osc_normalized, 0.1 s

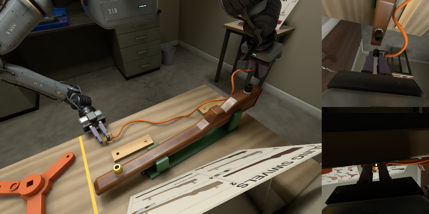R 369 -297 23, 93 17 -34, -20 98 -8, 21. L 569 266 244, 0 50 -87, -100 0 0, 15. Camera 813 -254 528, -65 33 -68, 50 87 -5

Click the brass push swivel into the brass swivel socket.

[0.000, 0.000, 0.000, 0.000, 0.000, 0.000, 0.36, 0.000, 0.000, 0.000, 0.000, 0.000, 0.000, 1.00]
